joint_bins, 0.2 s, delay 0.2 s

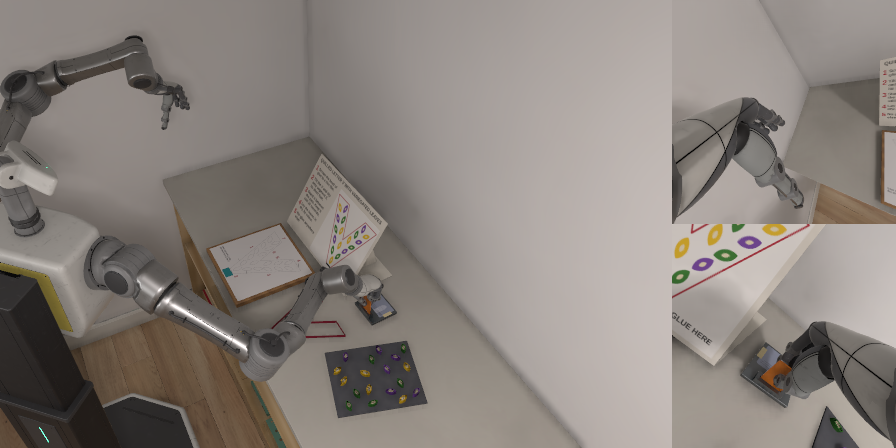R joints -12 64 1 92 34 -49 49, 478 -747 60, 6 -5 -100, 79 -60 8, 0, tips 17 42 133, 25 57 135, 7 55 135, -11 47 60. L joints 109 34 -70 72 -103 87 -119, 672 -54 492, 0 0 -100, -100 0 0, 104, tips 9 10 133, 25 -112 135, 6 -113 135, -11 -113 131. Torso joints 772. Base. Camera -747 -995 1547, 70 20 -68, 29 -96 1

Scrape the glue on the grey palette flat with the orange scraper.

128 127 127 127 127 129 128 0 128 128 128 128 128 128 128 128 128 128 128 128 128 128 128 128 128 128 128 255 128 128 128 128 128 128 128 128 128 128 128 128 128 128 128 128
